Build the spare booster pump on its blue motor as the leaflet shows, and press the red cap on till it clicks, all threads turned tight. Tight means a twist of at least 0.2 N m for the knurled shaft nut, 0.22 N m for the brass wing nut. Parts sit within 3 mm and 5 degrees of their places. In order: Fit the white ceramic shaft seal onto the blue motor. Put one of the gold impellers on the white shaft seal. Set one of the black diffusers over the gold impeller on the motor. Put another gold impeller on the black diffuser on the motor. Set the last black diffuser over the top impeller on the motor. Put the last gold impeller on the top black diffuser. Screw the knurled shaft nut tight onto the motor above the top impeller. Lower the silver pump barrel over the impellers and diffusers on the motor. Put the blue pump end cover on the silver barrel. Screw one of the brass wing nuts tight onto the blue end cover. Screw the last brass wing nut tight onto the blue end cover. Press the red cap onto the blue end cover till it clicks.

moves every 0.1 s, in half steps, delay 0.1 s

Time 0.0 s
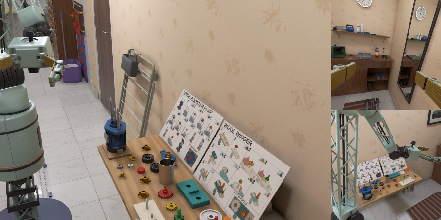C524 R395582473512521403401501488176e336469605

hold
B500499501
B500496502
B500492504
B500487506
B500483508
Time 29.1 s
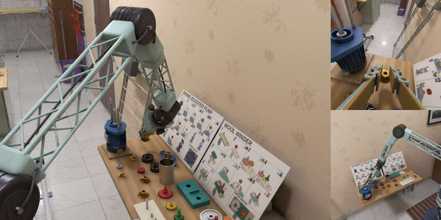C524 R472699637466568565588499547023e471545525

R461398497
R455398496499500502500
R447402495499502502500
R440406496499504502500
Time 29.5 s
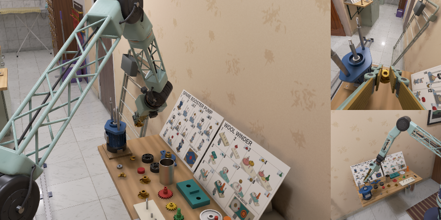C524 R464680636467568565589499546023e461528517

R434412495
R430416493500502500500
R426420493500504500500
R423428494499504502500
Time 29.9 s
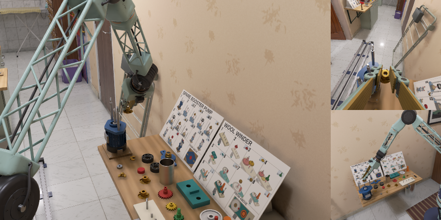C524 R449662635470568566591499542023e448513509

R430450493499504502500
R443478495
R463508498
R483524499
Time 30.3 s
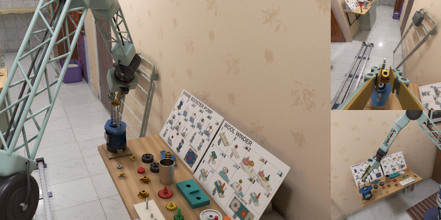C524 R437656633472569567592499540023e439507506

R496520500501500503500
hold
hold
R500512500
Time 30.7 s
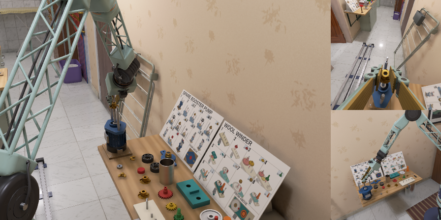C524 R437659633471568567592500540023e439508507

R500526500
R501528503
R500524500
R501520498
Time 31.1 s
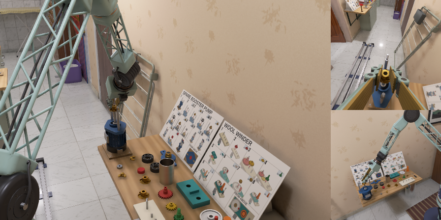C524 R437664634471568567592500540023e440511510

R500522500
R500524500
R500528500
R500530500
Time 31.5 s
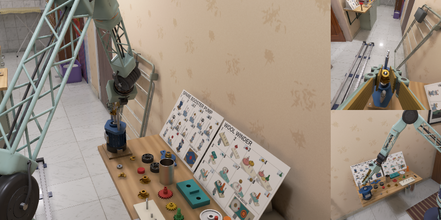C524 R437669634471568567592500540023e441514513

R500530500
R500528500
R500528500
R500530500
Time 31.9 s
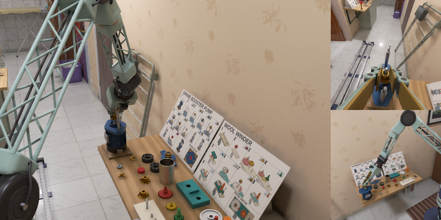C524 R437676634471568567592500540023e442518517

R500528500
R500522500
R500516500
R500508500
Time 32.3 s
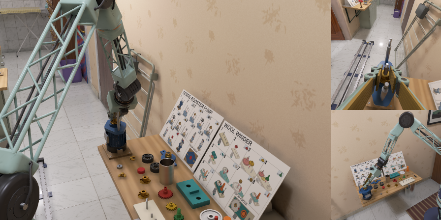C524 R437681634471568567592500540023e443522519

hold
R500500500
hold
R500500500500498500523
hold
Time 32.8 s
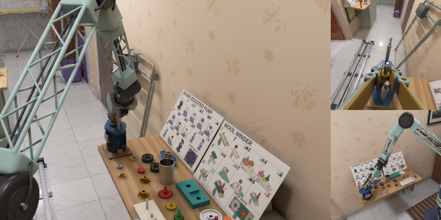C524 R437681634471568567592500540023e443522520

hold
hold
hold
hold
hold
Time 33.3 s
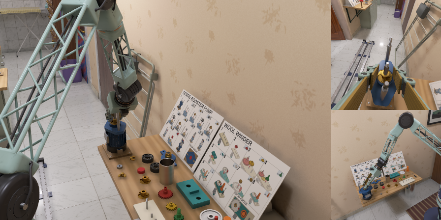C524 R437681634470568567591500541046e443522520

hold
R509492482
R519484460
R533476436
R543480423498500499500
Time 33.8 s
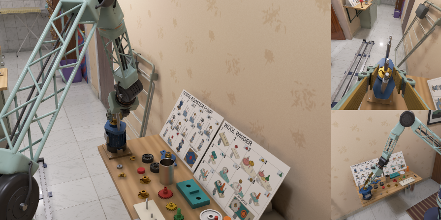C524 R440678626471568567592499540046e446518515

R556488416
R566500418496500500532
R575524432492500498500
R579546447490500497500
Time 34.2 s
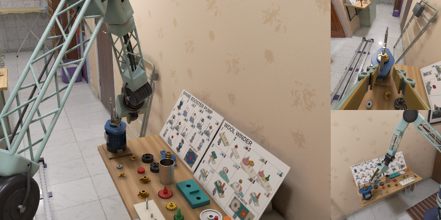C524 R454678609473570566592499539049e455513506

R577568468490500497500
R574580484490500497500
R570584493490500497500
R567584499491502496500
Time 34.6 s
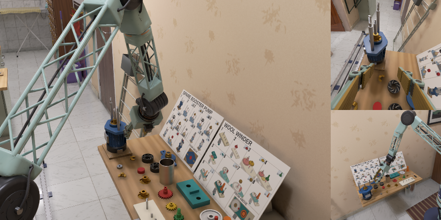C524 R470694604473574561592500540078e468524510

R558582503492502494500
R546576506494502495500
R530562508495502496500
R513542506
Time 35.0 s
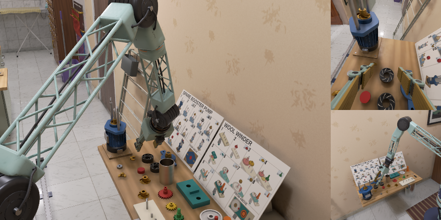C524 R480711606474577558591501540078e477537516

R502520505
hold
hold
hold
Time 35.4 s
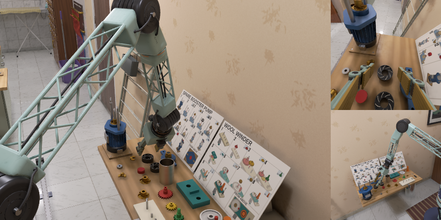C524 R480713606475578558592500540078e477539517

R497516507
R496534513
R494546517
R495544515
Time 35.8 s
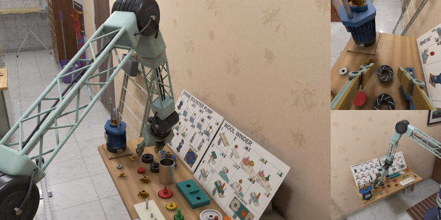C524 R479720609475578558592500540078e477544521

R497532512501502498500
R497520505
R497506501
R500502500
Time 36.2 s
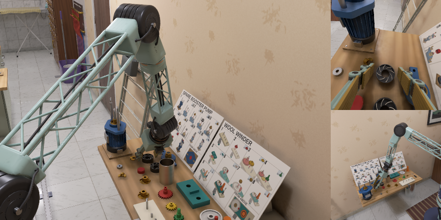C524 R478724610476578558592500539078e477548524

hold
hold
hold
R500500500500500500475
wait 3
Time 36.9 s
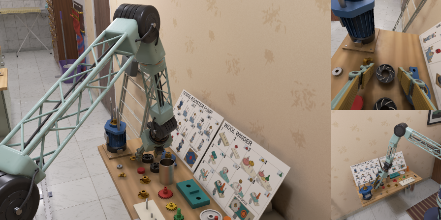C524 R478724610476578558592499539073e477548524

hold
hold
hold
R500500500500500500493
R500500500500500500504
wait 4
R497478505
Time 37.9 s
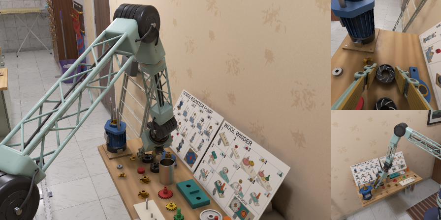C524 R479724610476578558592499539059e477548524

R493454514
R487426527
R483414541
R477404549
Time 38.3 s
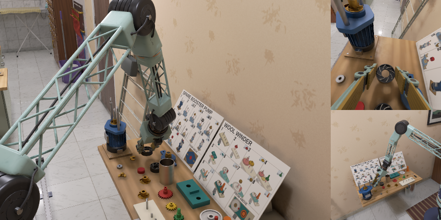C524 R476710615476578558592500539059e471538520

R476402555
R475404557
R475406557
R475406557
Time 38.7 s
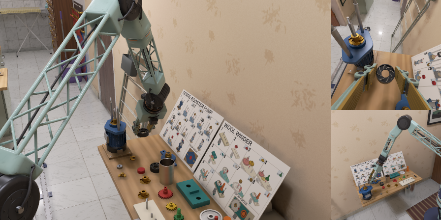C524 R471689627476578557592500539059e461527517

R472406558
R471404557
R463406553
R452408544
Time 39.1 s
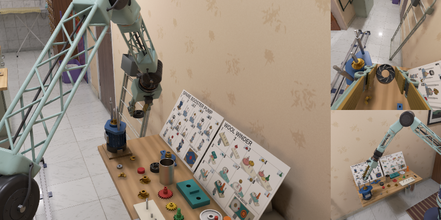C524 R464669639476579557592500539059e452519514

R442414532
R428434508
R417460484502498501500
R410490466
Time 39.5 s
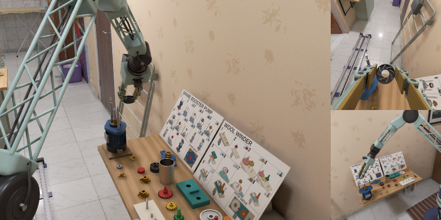C524 R449655641476578558592499539059e441510509

R416514458
R442530468
R471532482
R490522493
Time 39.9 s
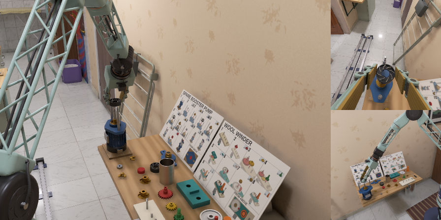C524 R437659634477578559592498539059e435507507

R496510498
hold
hold
R500516500
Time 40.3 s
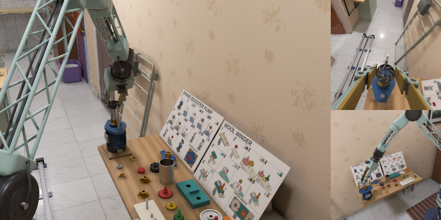C524 R436660634475578558592500540059e435508508

R501532498
R502546501
R500552500
R500554500
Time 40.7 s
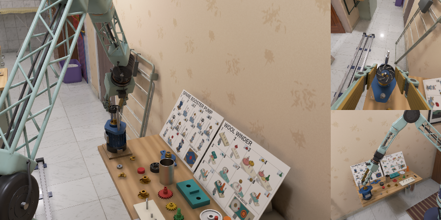C524 R436671634475578558592500540059e437513513

R500552500
R501542498
R500534500
R500526500
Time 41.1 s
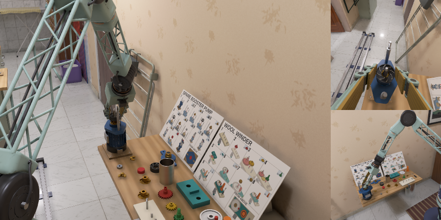C524 R436679634475578558592500540059e438518518

R500522500
R501514498
R501512498
R500508500
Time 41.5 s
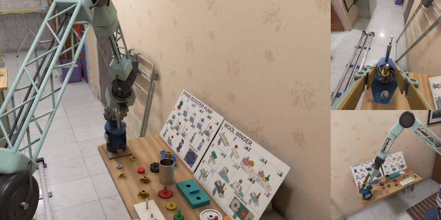C524 R436682634475578558592499540059e439520519

hold
hold
hold
R500502500500500500519
hold
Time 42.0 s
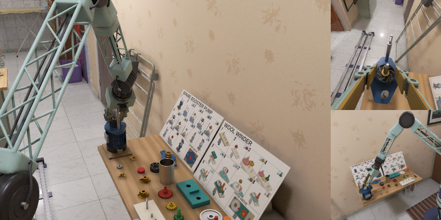C524 R436683634475578558592499540059e439520520

hold
hold
hold
hold
hold
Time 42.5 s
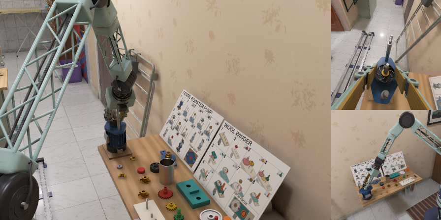C524 R436683634475578558592499540064e439521520

hold
hold
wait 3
R506488483
R515476463500498500500
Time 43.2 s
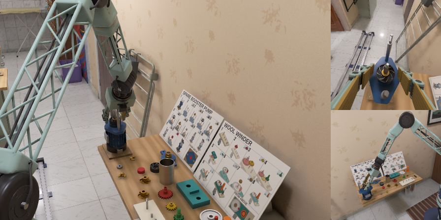C524 R437682633476578558592499540078e439520519

R531476435500492500500
R542488416497488501468
R546504404497484501500
R545512402497482501500
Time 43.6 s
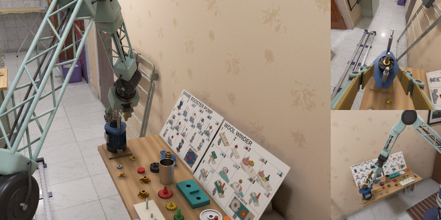C524 R443679619473578557589499545072e446513510

R546526400496480500500
R547532401495480502500
R547534403495480502500
R547536403496480500500
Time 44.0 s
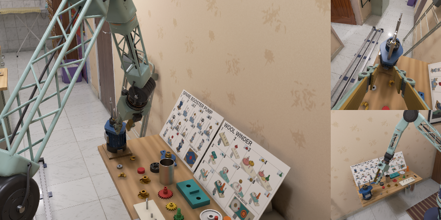C524 R453684598466578552583498556046e459513505

R545534402496480500500
R545534402496480500500
R547536403496480500500
R547534403496480500500
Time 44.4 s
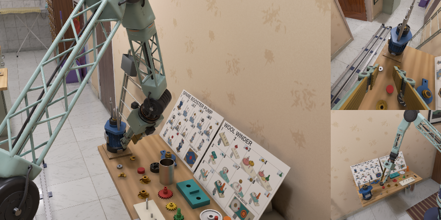C524 R463691578460579547574498567046e473516499

R547534403496480500500
R547536403496480500500
R544540403494480499500
R543542405494480499500
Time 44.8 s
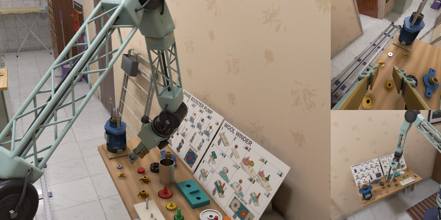C524 R473698557454579541565498576046e488520493

R540544413496480500500
R534546423496484498500
R521544448495488497500
R508536470495492497500
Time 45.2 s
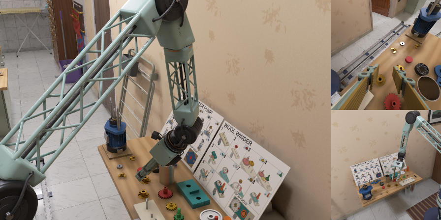C524 R480708539450579534554498584046e500527488

R503524490
R500508496
hold
hold
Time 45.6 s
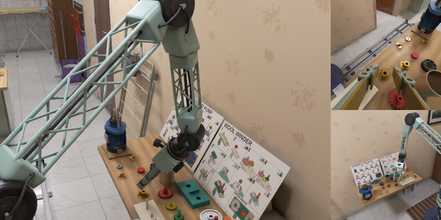C524 R481711538449580532553499585046e501529489

R496518503
R490536506
R487548509
R488544507
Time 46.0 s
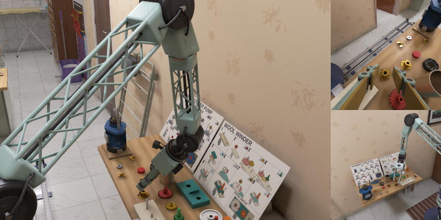C524 R479716539450580531553500585046e502534493

R491534505
R496520505
R499508502500500500500
hold
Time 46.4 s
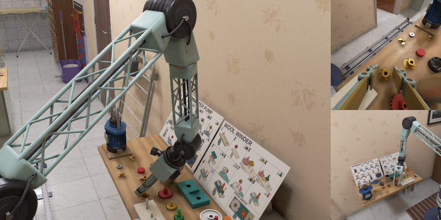C524 R478722540449580531553500585046e503539496

hold
hold
R500500500501500498472
hold
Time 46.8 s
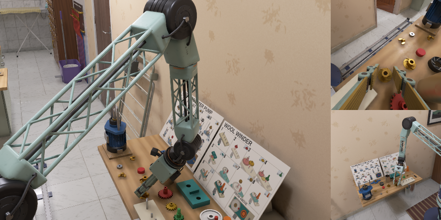C524 R478722540449580531553500585046e503539496

R500498500500500500500
R500500500
hold
hold
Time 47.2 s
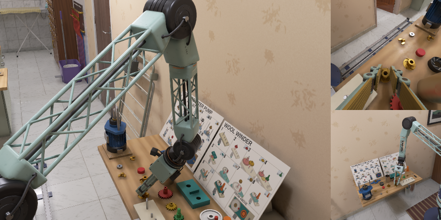C524 R478722540449580531553500585023e503538496

hold
R500500500500500500492
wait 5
R498478504
R496452509500502500500
R489424523500504500500
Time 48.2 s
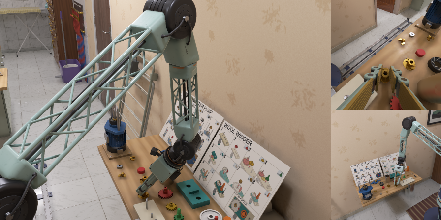C524 R478719540449580532553500585023e501534495

R481410540500508500500
R475406552499510502500
R472410564501512503500
R470418572503512504500
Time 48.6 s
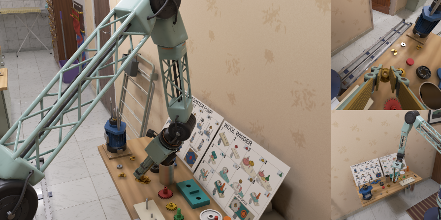C524 R474700549453581534559500581023e486518492

R466420575504514502500
R466424577504516502500
R465424578504516502500
R466426581504516502500
